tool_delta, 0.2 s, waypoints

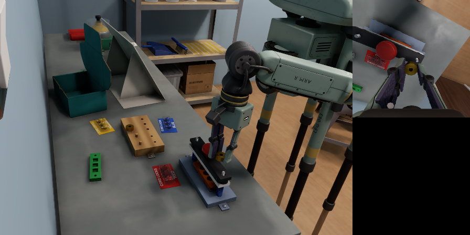R 149 459 606, -3 100 -3, 71 0 -70, 25. Base. Camera 611, 4 51 86, 100 -7 0

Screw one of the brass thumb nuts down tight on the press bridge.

R500516517500505499475 B500500500
